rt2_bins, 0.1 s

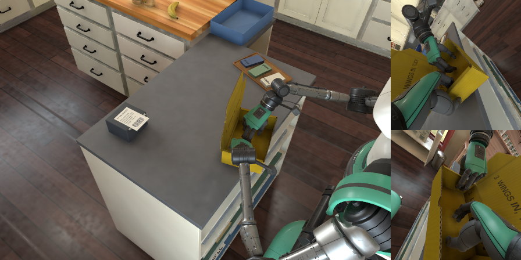R 461 -87 878, 6 -1 -100, 24 97 1, 45, tips 16 15 125, 24 77 125, 6 74 126, -10 40 66, -22 39 59. L 444 63 897, 26 3 -97, -23 97 -3, 4, tips 16 -40 122, 23 -59 124, 7 -58 123, -10 -44 55, -22 -42 51. Base. Camera 157 704 1871, 39 -52 -76, -80 -59 0

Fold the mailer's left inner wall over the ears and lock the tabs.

0 128 128 128 128 128 128 137 128 129 128 128 127 128 128 128 128 128 128 128 128 128 128 128 128 126 128 128 128 255 128 128 128 128 128 128 128 128 128 128 128 128 128 128 128 128 128 128
